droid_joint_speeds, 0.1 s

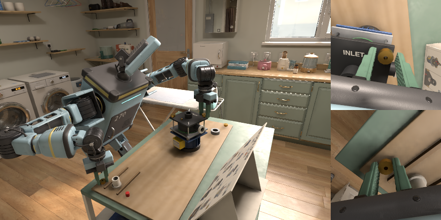R joints 136 96 -108 135 87 -89 69, 324 -413 27, 0 0 -100, 49 87 0, 24. L joints 146 6 -107 58 118 -92 113, 601 46 203, 0 1 -100, 91 -43 0, 34. Torso joints 361. Base. Camera 931 -845 633, -49 78 -39, 86 52 -5

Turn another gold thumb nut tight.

[0.00, 0.00, 0.00, 0.00, 0.00, 0.00, -0.01, 0.90, -0.02, 0.00, 0.03, -0.02, -0.02, -0.03, 0.01, 0.88, 0.000, 0.000, 0.000, 0.00]
